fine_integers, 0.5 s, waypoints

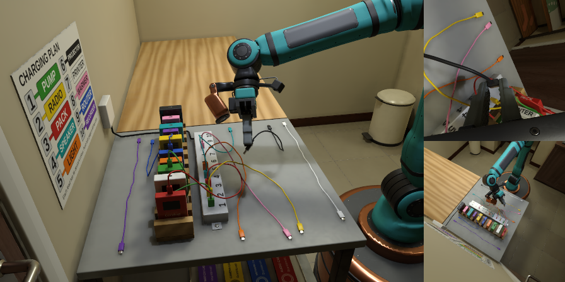R 632 84 960, 8 69 -72, 21 70 69, 15. Base. Camera 774 773 1399, -6 -85 -53, -99 10 -4
63202,8390,95962,-3617,-28907,-11700,1491,0,0,0

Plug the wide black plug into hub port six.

69705,1480,97077,-13521,-23502,-8506,0,24,11,1
